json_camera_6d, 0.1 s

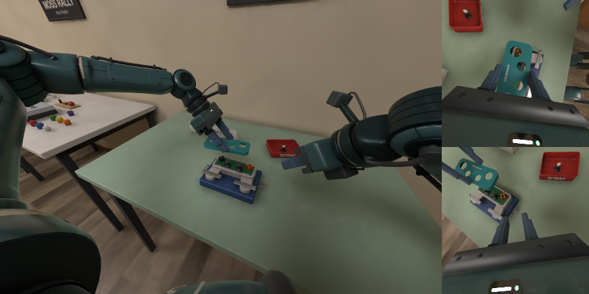R 172 37 349, -25 29 92, 93 -19 31, 28. L 18 -15 465, 60 74 30, -30 56 -77, 56. Base. Head 18 35. Camera 390, 0 -81 -58
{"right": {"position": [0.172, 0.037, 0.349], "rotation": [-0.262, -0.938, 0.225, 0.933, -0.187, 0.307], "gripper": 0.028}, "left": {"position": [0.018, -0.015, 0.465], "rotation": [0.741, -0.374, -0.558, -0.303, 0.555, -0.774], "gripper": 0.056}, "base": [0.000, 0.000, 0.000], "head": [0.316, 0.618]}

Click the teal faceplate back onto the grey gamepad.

{"right": {"position": [0.190, 0.043, 0.337], "rotation": [-0.254, -0.938, 0.236, 0.938, -0.179, 0.296], "gripper": 0.028}, "left": {"position": [0.036, 0.002, 0.461], "rotation": [0.714, -0.334, -0.616, -0.393, 0.537, -0.747], "gripper": 0.047}, "base": [0.000, 0.000, 0.000], "head": [0.316, 0.618]}
